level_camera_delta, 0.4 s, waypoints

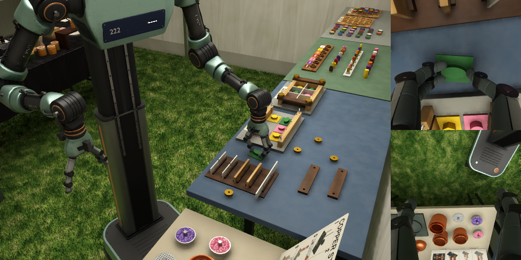R -358 689 827, 0 100 0, 49 0 87, 126, tips 0 -75 146, 12 74 147, -12 74 147. L 220 862 1146, 2 100 -2, -76 3 65, 31, tips 0 25 145, 12 -22 146, -12 -24 146. Base. Camera 881, -2 55 84, 100 4 0

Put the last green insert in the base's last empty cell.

R500500500500500500500m500500500 L500480505500500500484t500469486i500522492m500525491 B500501500
